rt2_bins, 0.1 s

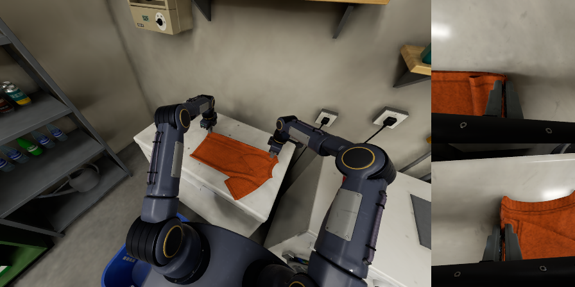R 611 -95 36, -1 0 -100, -98 19 1, 5. L 668 291 38, 10 -2 -99, 97 -20 11, 3. Base. Head 20 49. Camera 48 28 687, 62 23 -75, 34 -94 0

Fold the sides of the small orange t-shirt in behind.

0 131 127 126 128 128 128 240 131 127 127 128 128 128 254 128 128 128 128 128
